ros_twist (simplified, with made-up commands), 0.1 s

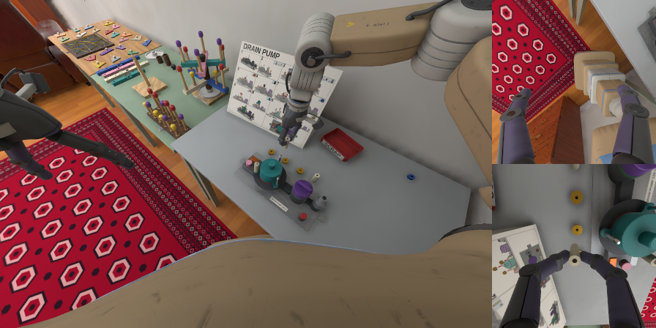R 428 -235 114, 0 0 -100, -57 82 0, 10, tips 0 -13 145, 0 14 146. L 269 239 310, 0 0 -100, 0 -100 0, 126, tips 0 75 146, 0 -74 147. Base. Camera 68 -41 567, 53 -6 -84, -15 -99 -2

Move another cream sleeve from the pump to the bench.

right_twist: {linear: {x: 0.076, y: -0.048, z: -0.105}, angular: {x: 0.00, y: 0.02, z: -2.04}}
right_gripper: {position: 0.000}
right_thumb: {thumb_x: 0.000, thumb_y: 0.000, thumb_z: 0.000}
right_index: {index_x: 0.000, index_y: 0.000, index_z: 0.000}
left_twist: {linear: {x: 0.000, y: 0.000, z: 0.000}, angular: {x: 0.00, y: 0.00, z: 0.00}}
left_gripper: {position: 0.126}
left_thumb: {thumb_x: 0.000, thumb_y: 0.000, thumb_z: 0.000}
left_index: {index_x: 0.000, index_y: 0.000, index_z: 0.000}
cmd_vel: {linear: {x: 0.000, y: 0.000}, angular: {z: 0.00}}
